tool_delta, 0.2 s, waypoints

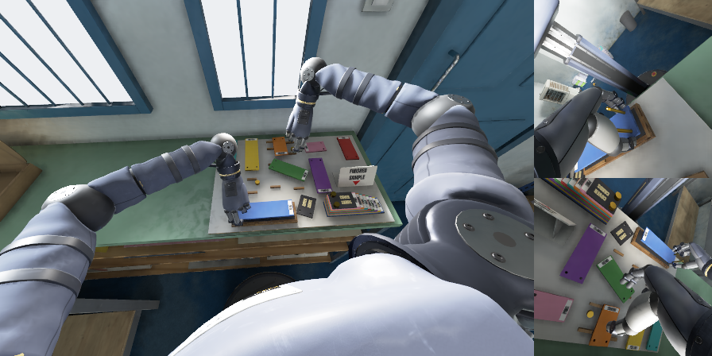R 116 455 500, -7 91 40, -15 39 -91, 73, tips 15 2 125, 24 91 126, 6 91 126, -10 40 66, -21 39 60. L -95 545 249, 15 99 3, -8 -2 100, 52, tips 14 -14 124, 24 -80 126, 6 -81 125, -10 -43 56, -22 -42 51. Base. Head -23 55. Camera 598, 0 82 58, 100 0 0

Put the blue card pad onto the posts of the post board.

R500500501499500501499t500500500i500500500m500500500r500500500l500500499 L502500509500500500486t503464491i499519497m499519495r500501500l501501501 B500500499 E501500
